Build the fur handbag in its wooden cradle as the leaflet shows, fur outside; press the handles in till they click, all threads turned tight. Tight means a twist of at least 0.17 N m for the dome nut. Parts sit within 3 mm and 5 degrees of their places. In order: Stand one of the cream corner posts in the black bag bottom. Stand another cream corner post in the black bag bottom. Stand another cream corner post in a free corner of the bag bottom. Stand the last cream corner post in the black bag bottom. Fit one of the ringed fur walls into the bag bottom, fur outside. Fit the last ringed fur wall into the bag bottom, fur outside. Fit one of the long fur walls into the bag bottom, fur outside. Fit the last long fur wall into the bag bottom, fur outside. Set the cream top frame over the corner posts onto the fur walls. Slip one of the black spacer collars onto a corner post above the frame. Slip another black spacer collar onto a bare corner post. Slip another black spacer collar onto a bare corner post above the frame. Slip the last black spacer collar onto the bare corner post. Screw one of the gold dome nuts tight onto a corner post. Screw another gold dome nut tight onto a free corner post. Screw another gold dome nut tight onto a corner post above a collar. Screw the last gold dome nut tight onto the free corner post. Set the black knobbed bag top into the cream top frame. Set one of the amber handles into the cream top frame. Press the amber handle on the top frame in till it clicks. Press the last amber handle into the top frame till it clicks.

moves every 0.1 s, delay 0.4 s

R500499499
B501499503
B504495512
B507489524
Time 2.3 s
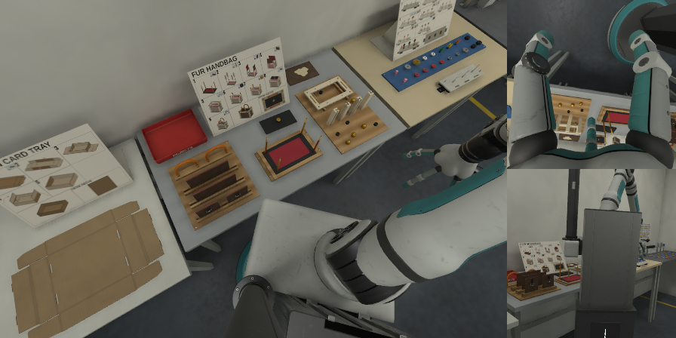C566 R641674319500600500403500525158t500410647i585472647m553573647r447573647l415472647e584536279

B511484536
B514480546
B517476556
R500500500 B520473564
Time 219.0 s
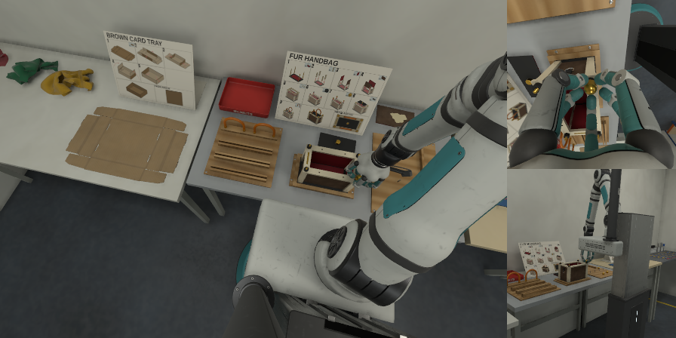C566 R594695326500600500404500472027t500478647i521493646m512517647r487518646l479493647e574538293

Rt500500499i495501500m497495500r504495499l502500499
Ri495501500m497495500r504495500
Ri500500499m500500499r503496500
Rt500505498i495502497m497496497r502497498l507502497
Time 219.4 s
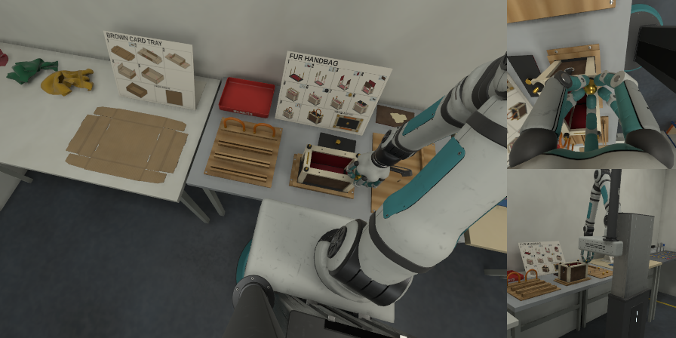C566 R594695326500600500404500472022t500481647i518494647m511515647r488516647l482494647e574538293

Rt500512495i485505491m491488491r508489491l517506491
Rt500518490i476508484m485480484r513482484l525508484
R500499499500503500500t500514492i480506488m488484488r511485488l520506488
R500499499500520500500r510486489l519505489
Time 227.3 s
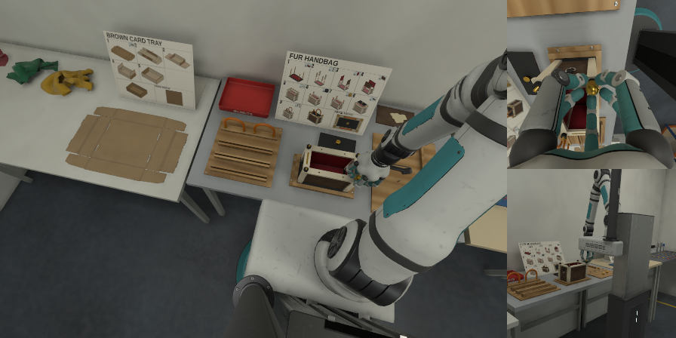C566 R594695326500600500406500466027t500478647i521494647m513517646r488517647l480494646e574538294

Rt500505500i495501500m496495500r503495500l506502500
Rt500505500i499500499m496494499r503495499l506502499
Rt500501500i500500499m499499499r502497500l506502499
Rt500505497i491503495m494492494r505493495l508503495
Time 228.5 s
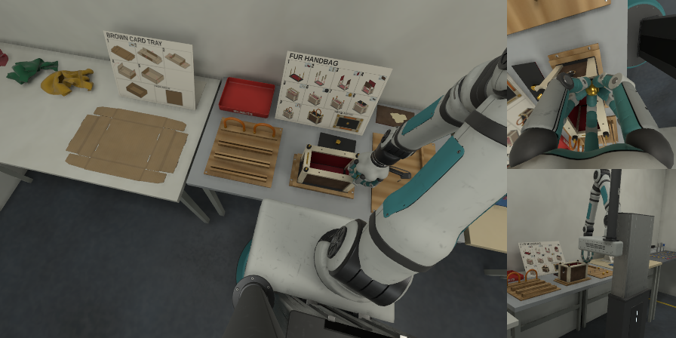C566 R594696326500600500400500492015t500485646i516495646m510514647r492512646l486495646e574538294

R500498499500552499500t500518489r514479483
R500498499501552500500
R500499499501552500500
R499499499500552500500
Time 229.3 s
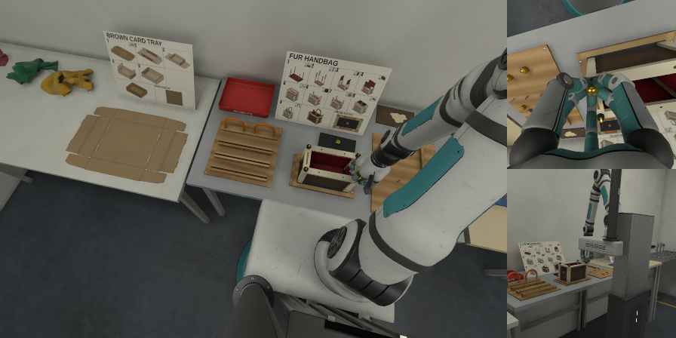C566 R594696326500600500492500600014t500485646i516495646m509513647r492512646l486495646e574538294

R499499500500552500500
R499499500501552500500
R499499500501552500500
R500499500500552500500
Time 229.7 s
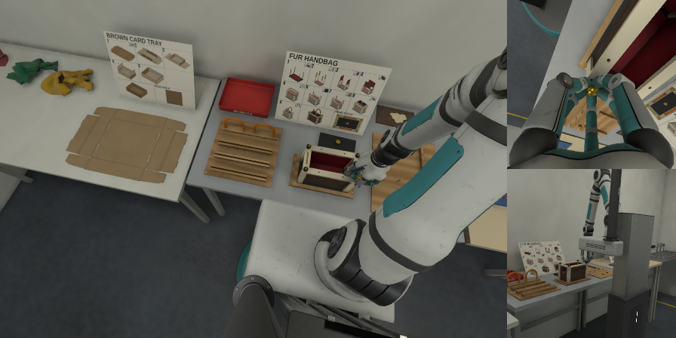C566 R594696326500600499565500576015t500485646i515495646m509513647r492512646l486495646e574539295

R500499500500552500500
R500499500500552500500l524510483
R500499500500552500500
R500499500500552500500
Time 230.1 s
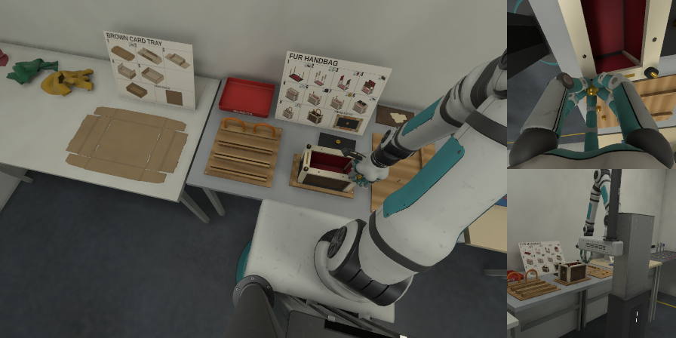C566 R594696326500600500600500507015t500485646i515495646m509513647r492512646l486495646e574538294

R500499500500552500500
R500499500500552500500
R501499500500552500500
R501499500500552500500
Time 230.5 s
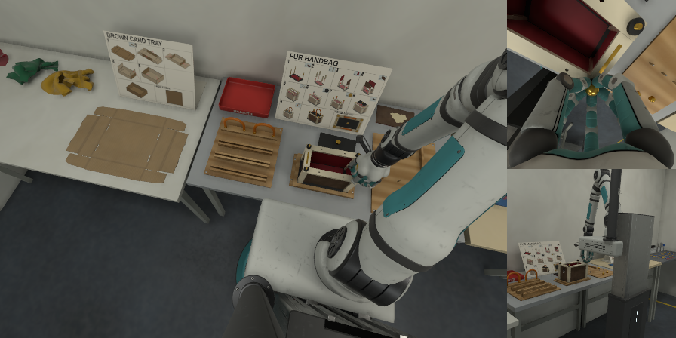C566 R594696326500600500575500434015t500485646i515495646m510513647r492512646l486495646e575539294

R501499500500550500500
R501499499500533499500
hold
R501499499500502500500
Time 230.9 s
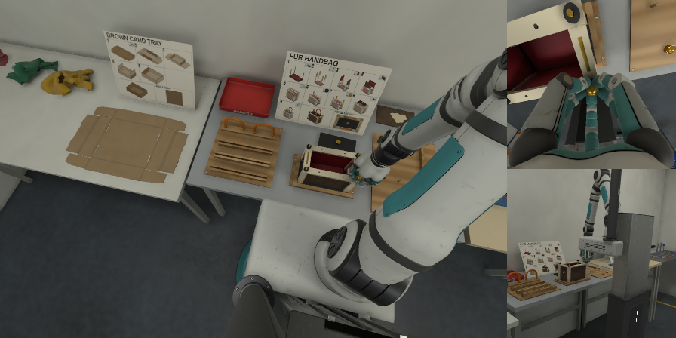C566 R594696326499600500506500400015t500485646i515495646m510513647r492512646l486495646e575539294

hold
hold
Rt500515491i479507487m488481486r512483487l520509486
Rt500506497i492503496m495492496r505493496l508503496
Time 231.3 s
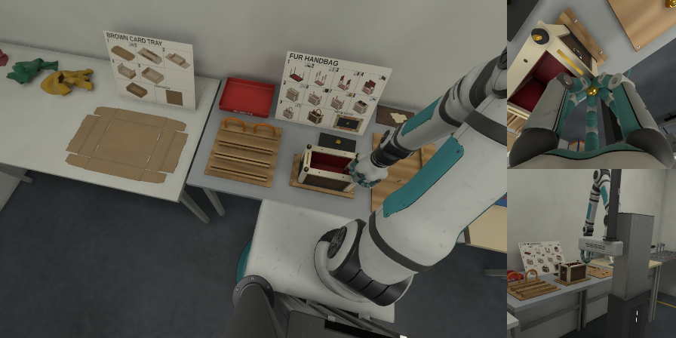C566 R594696326500600500468500405015t500485646i515495646m510513647r492512646l486495646e575539295

Rt500499500i500500501m500500501r499500500l500499500
Ri501500500m500501500l500499500
Rm500500499r500500499l500500499
Rt500499500i501500499m500500499r500500499l500500499
Rt500498499i502499499m501501499r499501499l498499499
R500499499t500495499i504498499m503503499r498503499l497499499
Rt500497500i503499500m503503499l497499499
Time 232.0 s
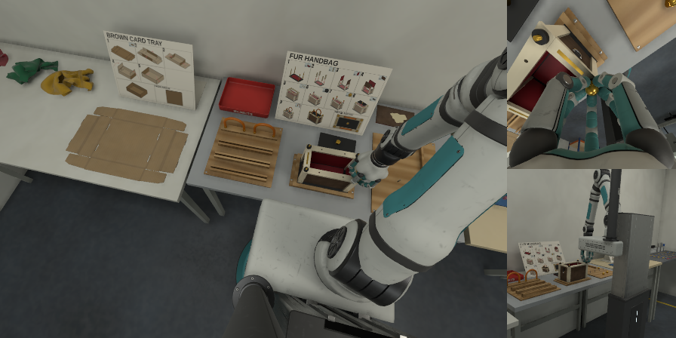C566 R594696326500600500467500405019t500483646i517494647m511515648r490514647l484495647e574538294

Rm502502500l498499500
R500499499501498500500r499502501l498499501
R500499499501481500500t500499501r499501501
R500499498500462500500
R500499498500452501500t500499500l499500500
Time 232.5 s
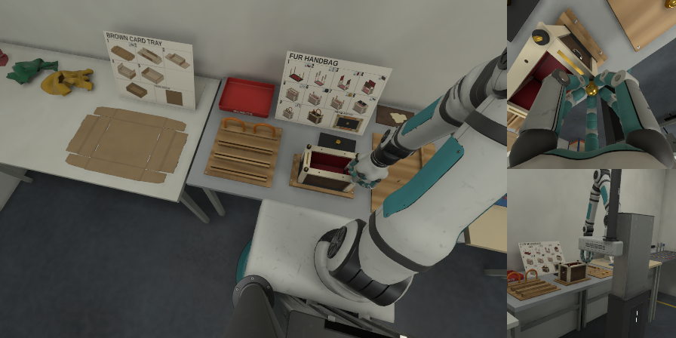C566 R594696326500600500468500405025t500479646i520493646m513517646r489516646l482494646e574538294

R501499499500449501500
R501500499500449500500
R500500499500449500500
R500499499500449500500
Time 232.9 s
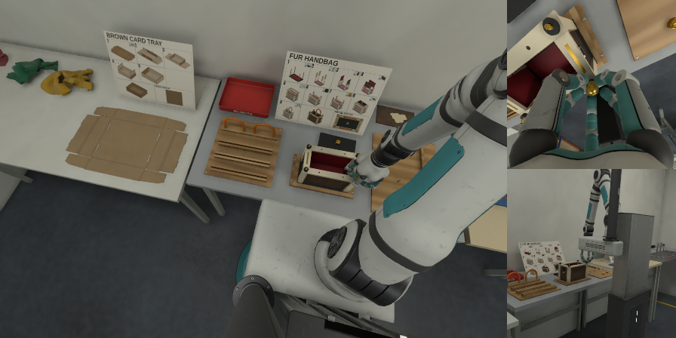C566 R594696326500600500496500400028t500478647i521493646m513518647r488518647l480493647e574538294

R500499499501449500500
R500499499500448500500
R500499499500448500500
R500500499500449501500
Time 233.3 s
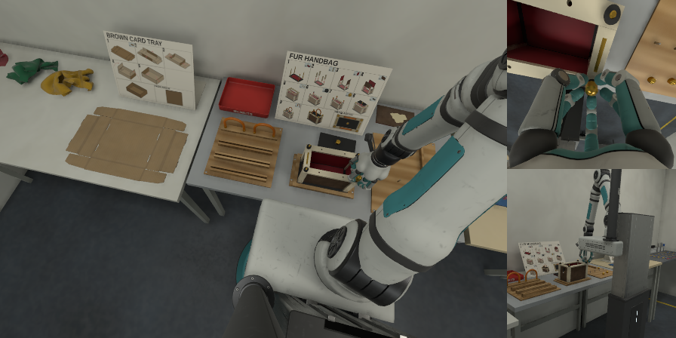C566 R594696326499600500567500426028t500478646i521493646m513518647r487518647l479493647e575539294

R501500499500449500500
R501499499500449500500
R500499499500449500500
R500499499500449500500
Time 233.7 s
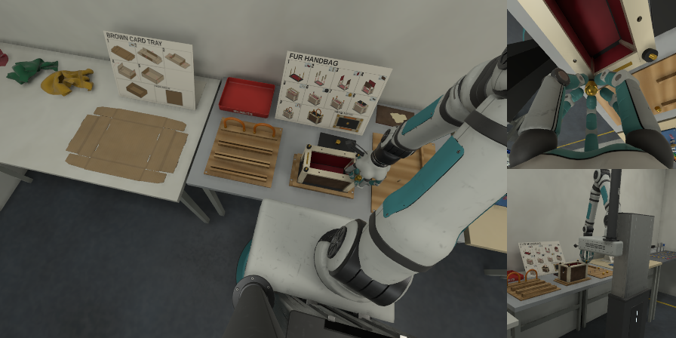C566 R594696326500600499600500495028t500478646i521493646m513518647r487518647l479493647e574538294

R500499498500448500500
R500499498500448500500
R500500499500449500500
R500500499500449500500
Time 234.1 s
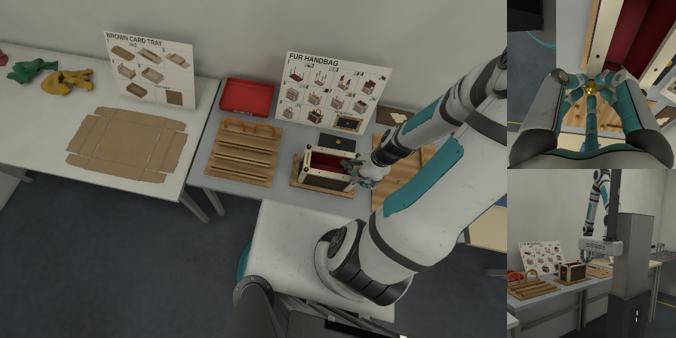C566 R594696326500600499575500566028t500478646i521493646m513518647r487518647l479493647e574538294

R500499499500449500500
R500499499500449500500
R500499499500449500500
R500499499500448500500
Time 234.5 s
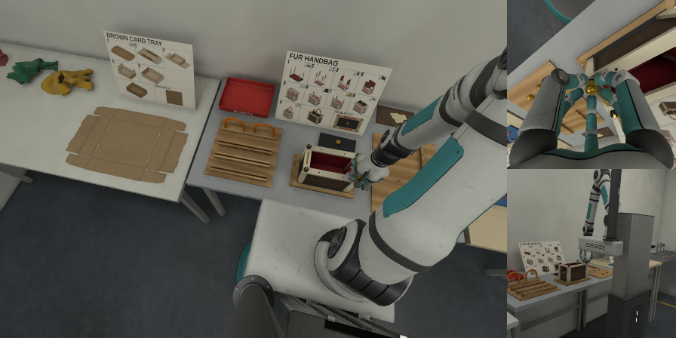C566 R594696326501600499507500600028t500478646i521493646m513518647r487518647l479493647e574538294

R500499499500448500500
R501500499500449500500
R501500499500449500500
R500499498500449500500
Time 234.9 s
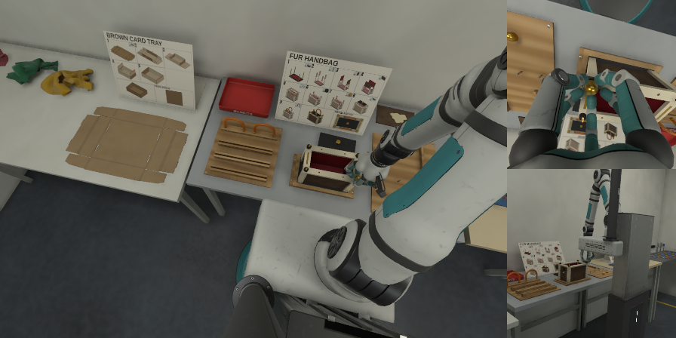C566 R594696326501600500435501576028t500478646i521493646m513518647r487518647l479493647e574538294

R500499498500450500500
R500499499500466500500
R500499499500487500500
hold
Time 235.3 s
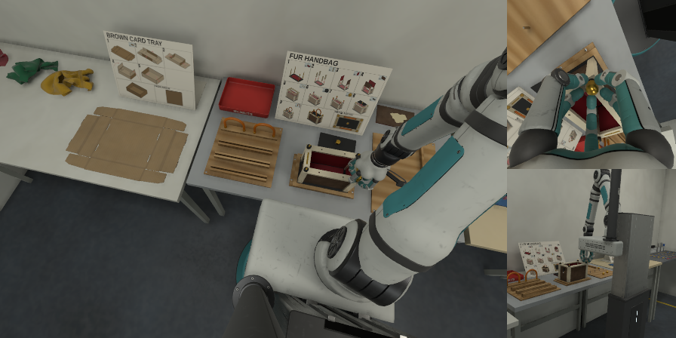C566 R594696326500600500400500508028t500478646i521493646m513518647r487518647l479493647e574538294

Rt500501500m499499500r501499500l501500500
Rt500504500i496501500m497496500r503496500l504501500
hold
Rt500505500i496501500m497496500r503496500l505502500
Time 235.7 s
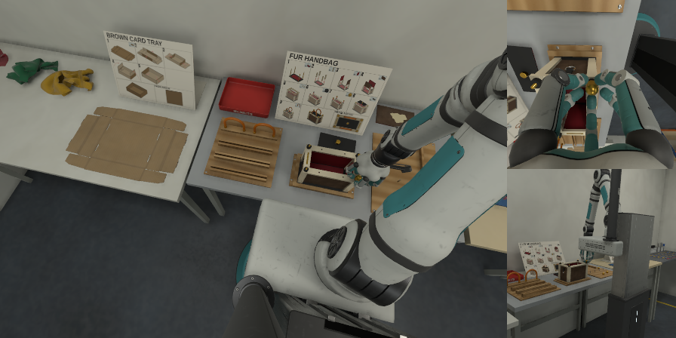C566 R594696326500600500409500459028t500478646i521493646m513518647r487518647l479493647e574538294

Rt500505500i495502500m497496500r503495500l505502500
Rt500505500m498497500r503495500l505502500
Rt500502499i497501498m497496498r502497498l503501498
Rt500509494i487504492m491488491r509488491l513504492
Rt500516489i478507484m485480483r514480483l522507484
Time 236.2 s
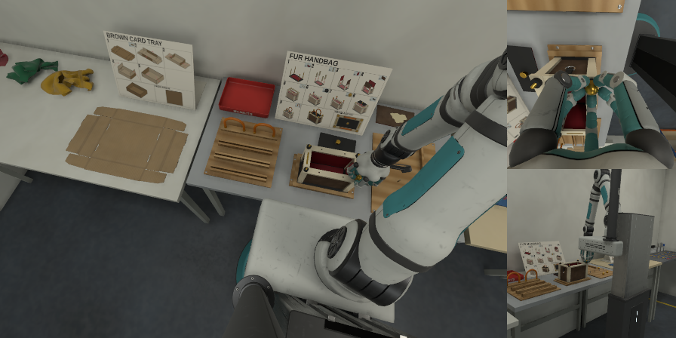C566 R594696326500600500408500460020t500482646i517494647m511515647r490514647l483494647e574538294

Rt500519488i475508482m484478481r516478481l525509482
R501499499501501500500t500518489l524509483
R501499499501516500500m486478483
R500499499500537500500
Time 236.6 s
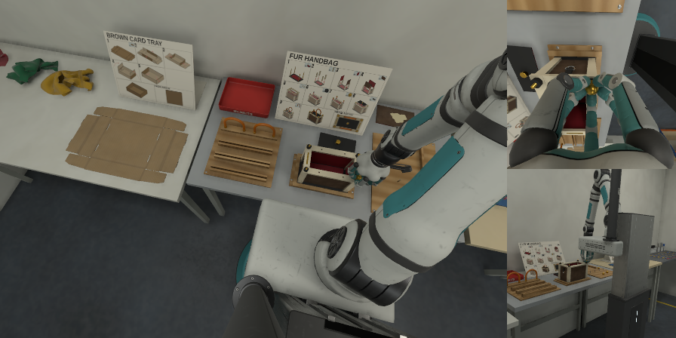C566 R594696326500600500408500460017t500484647i516495647m510514647r491513647l485495647e574538294

R500499499500548500500
R500499499500550500500
R500499499500550500500
R500499499500550500500
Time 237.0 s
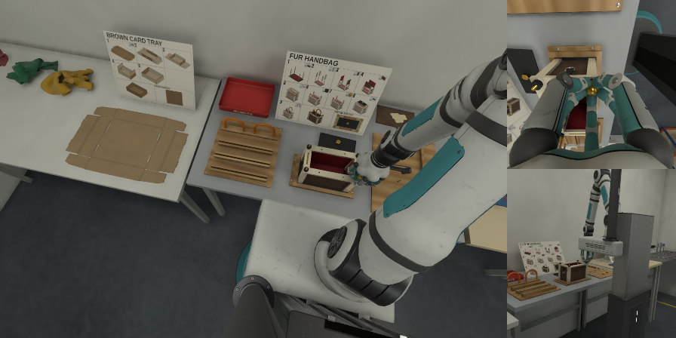C566 R594696326500600501405501469015t500485646i515495646m508513646r492512646l486495646e575538294

R500499499500550500500
R500499499500551500500m487478483r514479483l522509484
R500499499500552500500
R500499499500552500500
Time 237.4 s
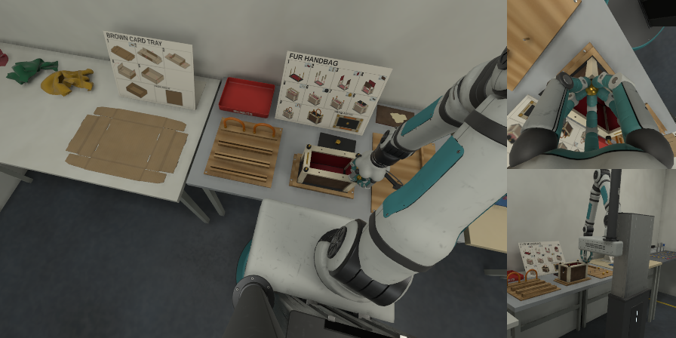C566 R594696326501600500409501541014t500484646i515495646m509513646r492512646l486495646e574538294

R500499499500552500500
R499499499500552500500
R499499499500552500500
R500499499501553500500
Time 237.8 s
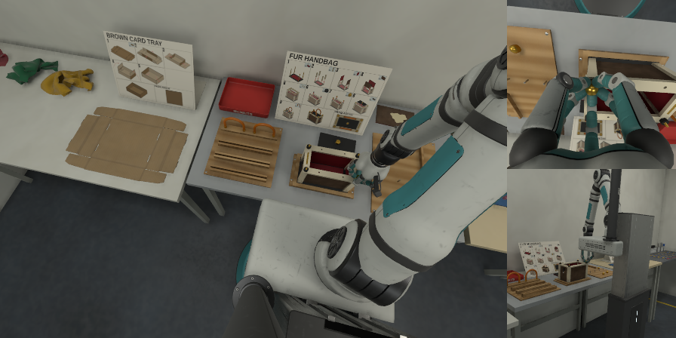C566 R594696326501600499463501593014t500484646i515494646m509513646r492512646l486495646e574539295

R500499500501553500500
R500499500500552500500i476509483r513478483
R500499500500552500500
R500499500500552500500
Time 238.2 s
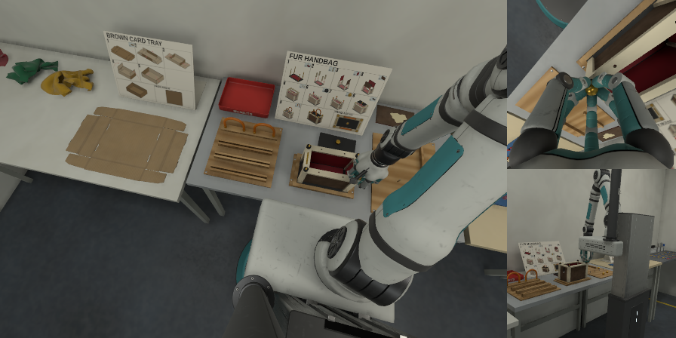C566 R594696326500600499540501592015t500484646i515494646m509513646r492512646l486495646e574539295

R500499500500552500500
R500499500500550500500
R500499500500545500500
R500499500500540499500
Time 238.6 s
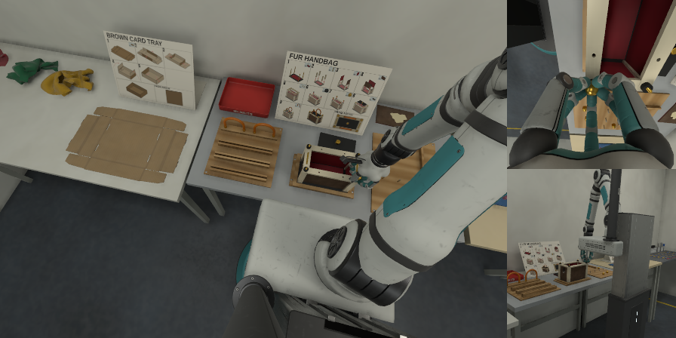C566 R594696326500600499593501535015t500484646i515495646m509513646r492512646l486495646e575539295

R500499500500537499500
R501499501501534500500
R501499500501530500500i477511484r510476483l523505485
R501499500500526500500i479513484m484481484l524502485
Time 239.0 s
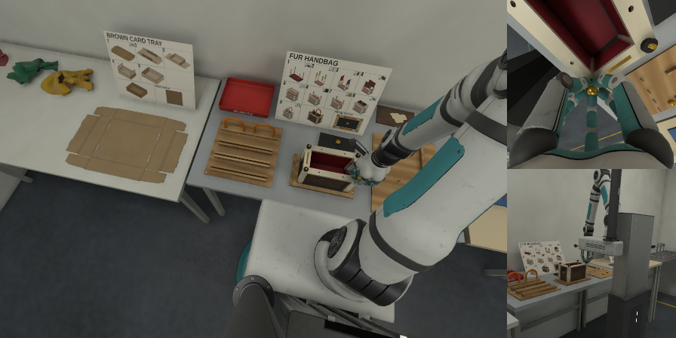C566 R594696326499600499593501463015t500484646i515494646m510513646r492512646l486496646e575539295

R500498500500523500500t500518488i480516484r507474482l525499484
R500498500500520500500i481517485m482484485r505473483l525497485
R500499499500518500500i482518485m481485485r504472483l526496485
R500499499500515500500i482519485
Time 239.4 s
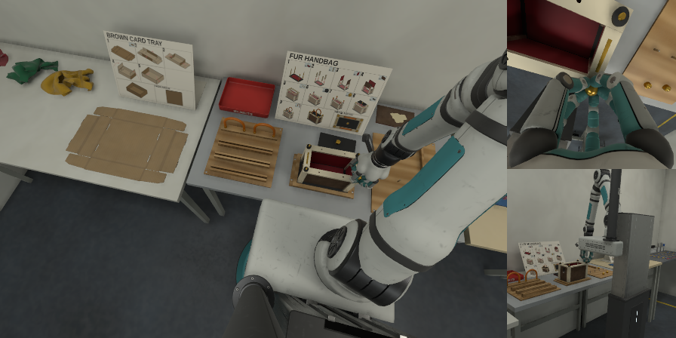C566 R594696326499600500563500422015t500485646i513491645m512510645r495514646l485499645e575539295

R500498500501513500500i482520484m481485485r503471482l526495484
R500498500501509500500
Ri482521484m480486485l527494484
R500499499t501518489r503470482l527493484
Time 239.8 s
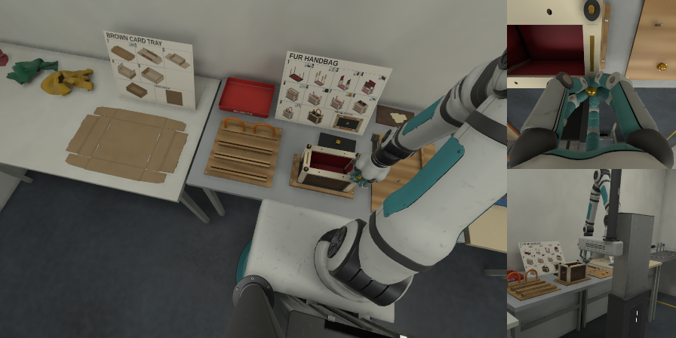C566 R594696326499600500536500407014t500485646i512491645m512509645r496514646l485499645e575539295

R500499499500501500500
Rt501518489i483522484m480486485r502470482l528493483
hold
Rt500512493i487513490m488489491r504479488l518502490
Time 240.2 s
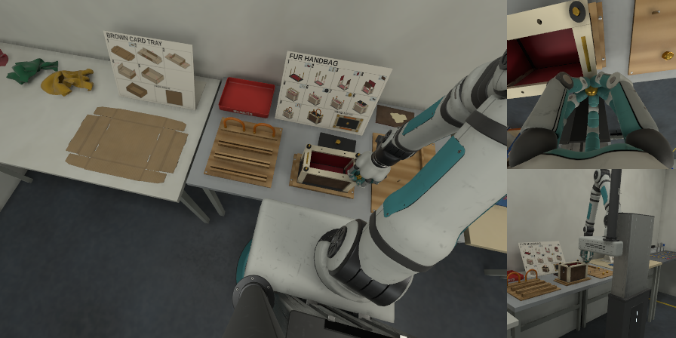C566 R594696326499600500524501403014t500485646i513492645m511510645r495514646l485498646e575539294

Rt500503499i496500499m499496499r503495498l504503498
Rt500499500i500497500m502499500r503501500l500503500
Ri500497500m502499500r502501500l500502500
Rt500499499i500498499m501500499r501500499l500501499
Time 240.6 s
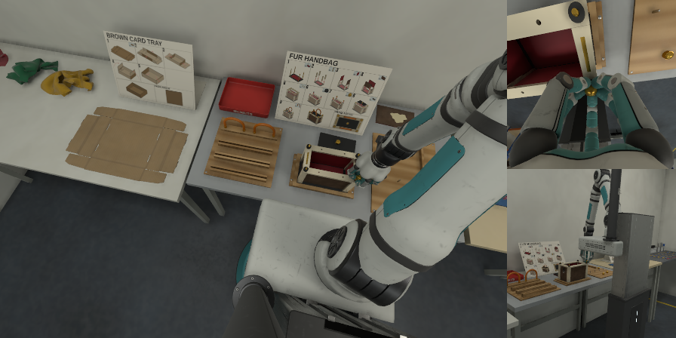C566 R594696326499600500523500403014t500485646i514496645m508512645r491513646l486492646e575539295

Ri500498500m501500499r500500499l500501499
Rt500496500i503498500m503502499r498502499l497500499
Rt500493500i507498500m505505499r494505498l492498499
Rt500494501i507499501m504506500r493505499
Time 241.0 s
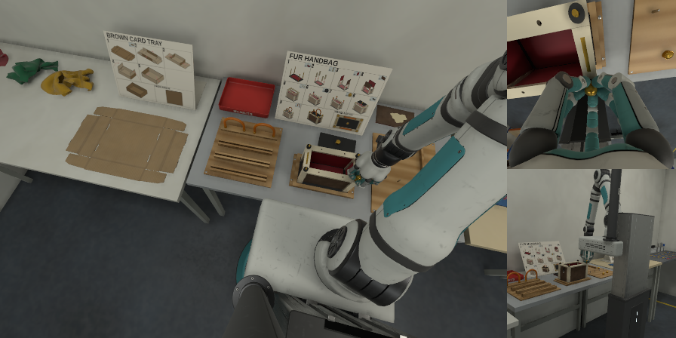C566 R594696326499600500523500403018t500483646i515494646m510513647r492516647l483493647e575539294

Ri506500501m502505501r495503500l495499500
Ri504501501
hold
Rt500499500
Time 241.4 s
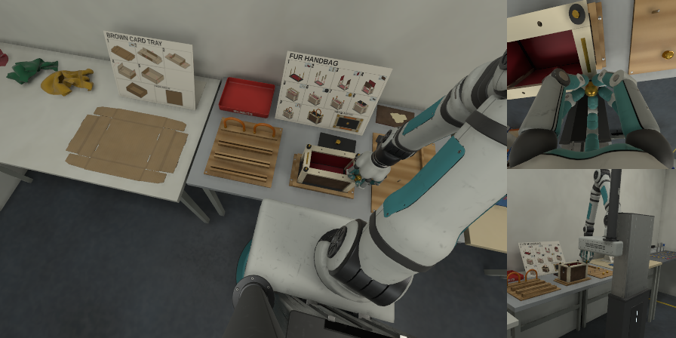C566 R594696326499600500523501403027t500478646i518491645m514516645r489519646l479493646e575539294

hold
Rr500499500
hold
hold
R500500499
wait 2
R500494499
R500487499
R501480499
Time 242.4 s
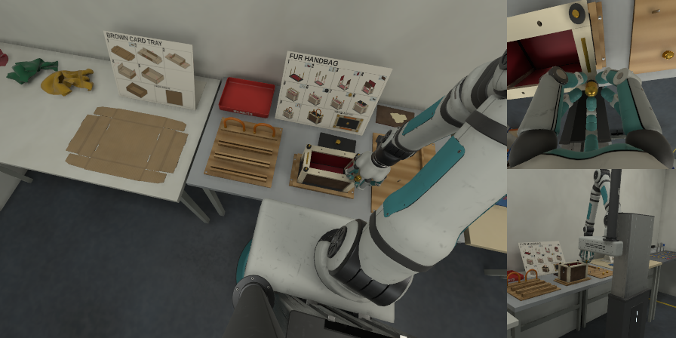C566 R594696326499600500523500403034t500475647i523492647m515520646r485520646l476492646e575539294

R502477498500498500500
R506483497500493500500
R511491496500486500500
R519498494500475500500
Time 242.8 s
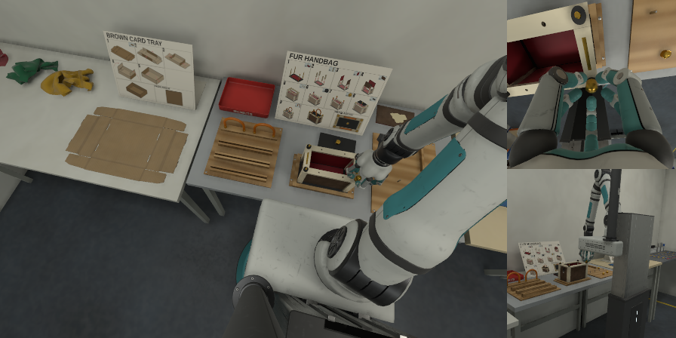C566 R594693326499600500523501403034t500475647i524492647m515520646r485520646l476492646e573537292

R527502491500466499500
R531505490500462499500
R532508490500460500500
R532510489500458500500
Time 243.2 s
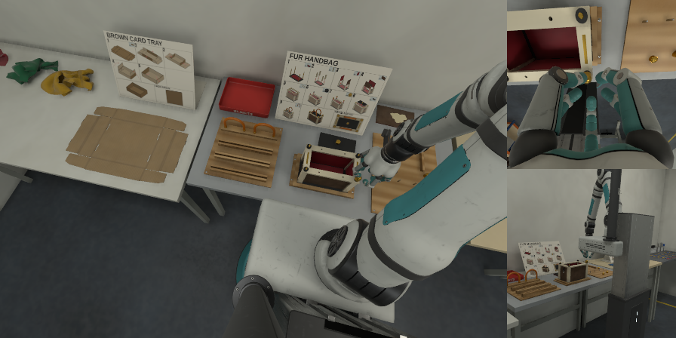C566 R598687325499600500538501408034t500475647i524492647m515520646r485520646l476492646e571534286

R533512489500457500500
R533513489501457499500
R533515489501457499500
R533517489500456499500
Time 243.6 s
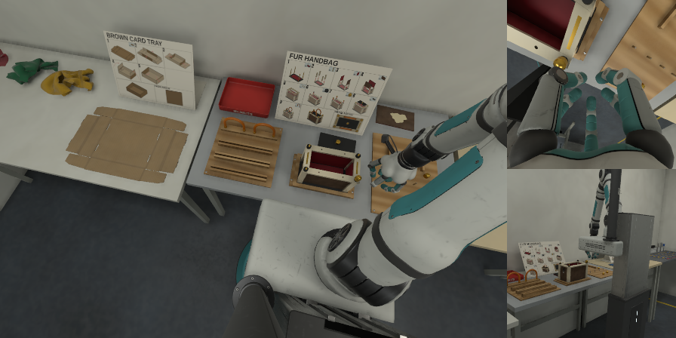C566 R611690321499600500583501444034t500475647i524492647m515520646r485520646l476492646e578536286

R533519489500456499500
R533523489500456499500
R534528489500456499500
R530532490500460499500
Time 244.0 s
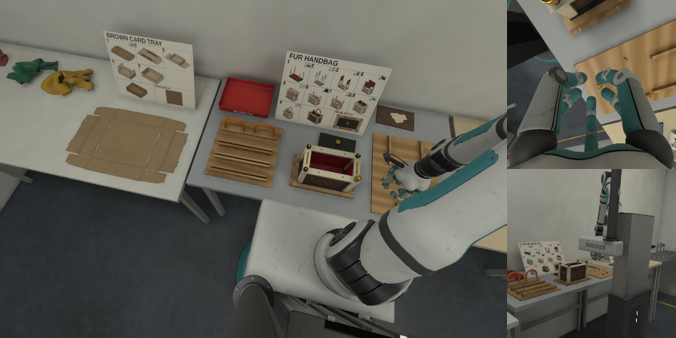C566 R625696316499600501600501506034t500475647i524492647m515520646r485520646l476492646e589541287

R524534491500468499500
R515530494500478499500
R507521497500489499500
R501511498500496499500
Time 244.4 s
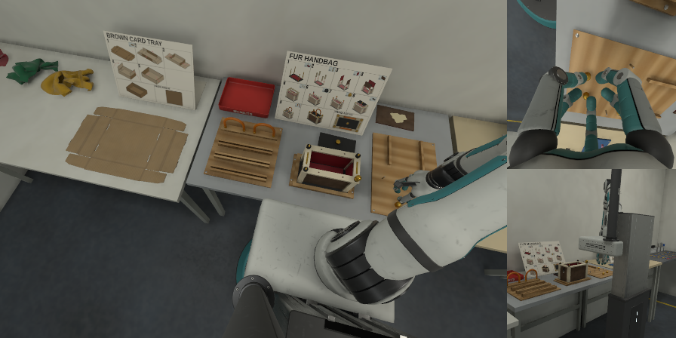C566 R640708312499600500575500566034t500475647i524492647m515520646r485520646l476492646e602551288

R499503499
hold
hold
hold
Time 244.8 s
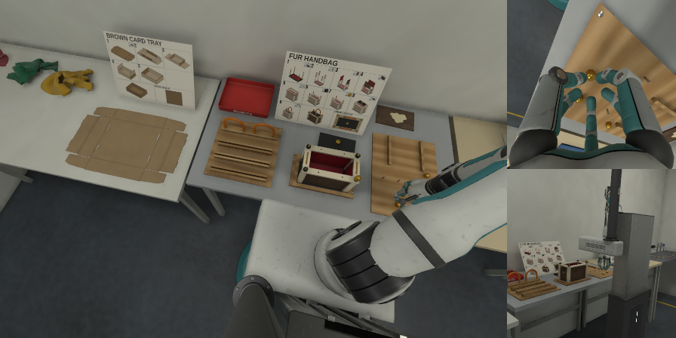C566 R646719310499600500554500584034t500475647i524492647m515520646r485520646l476492646e611562290

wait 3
R499499500
hold
hold
R499499499
R499500499
R499504498
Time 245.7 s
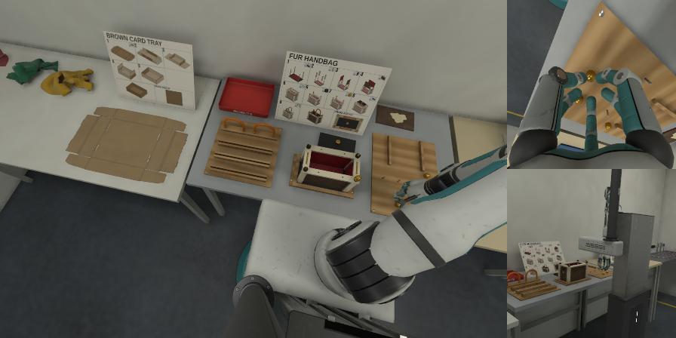C566 R646720310500600500554500584034t500475647i524492647m515520646r485520646l476492646e612563290

R499510498
R499517498
R499521498
R499518498
R499511499
R499505499
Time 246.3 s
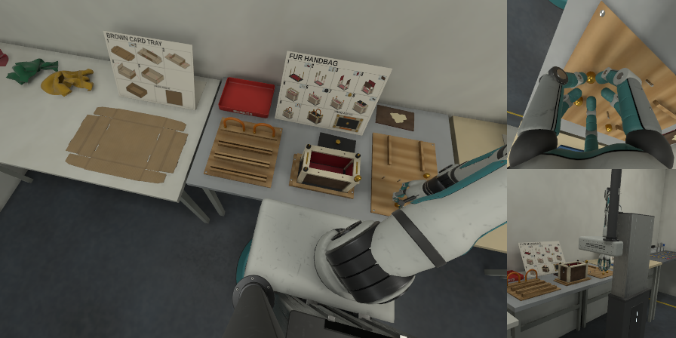C566 R646722310500600500554500584034t500475647i524492647m515520646r485520646l476492646e613565291

hold
R499499499
Rt500502500i498501500m499499500l501500500
Rt500505500i495502500m497496500r503497500l504501500
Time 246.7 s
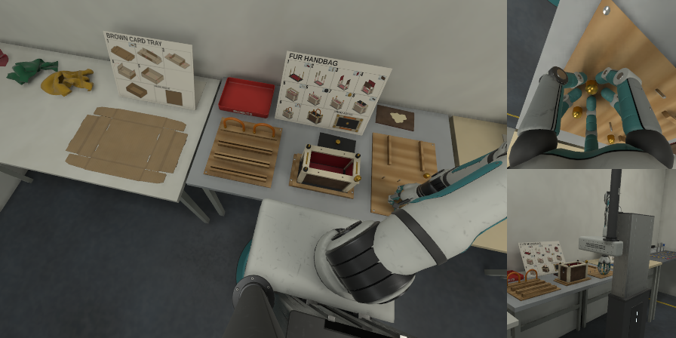C566 R645730309500600500554500584034t500475647i524492647m515520646r485520646l476492646e616571292

hold
Rt500505500i495502500m497496500r503497500l504501500
Rt500505500i495502500m497496500r502496500l504501500
Rt500505500i495502500m497496500r502496500l504501500
Rt500505500i495502500m497496500r502496500l504501500
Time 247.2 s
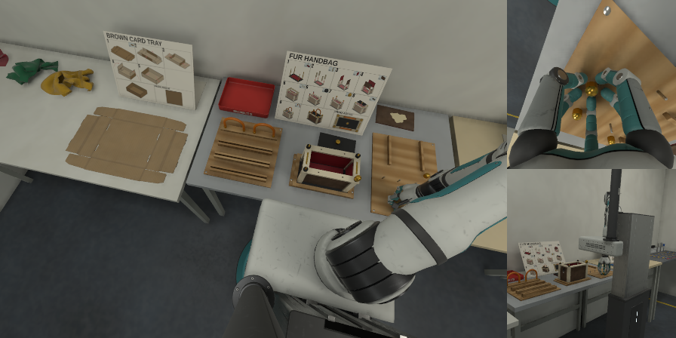C566 R645730309500600500554500584032t500477647i522493647m514519647r486520646l477492646e617571293

Rt500503500i494502500m499499500r503496500l504502500
Rt500500499i499500499r500501500l504502500
Rt500505497i493502496m495493496r504495497l506502497
Rt500513493i483505489m489485489r510486490l515505490
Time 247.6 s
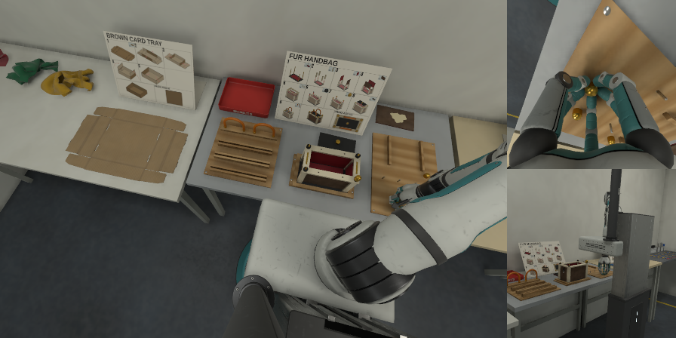C566 R645730309500600500554500584020t500483647i516495647m511515647r489515646l481494646e617571293

Rt500519489i474508482m484478482r516479483l523507483
Rt500519489i474508481m483478481r516478482l524508483
hold
Rl522509484
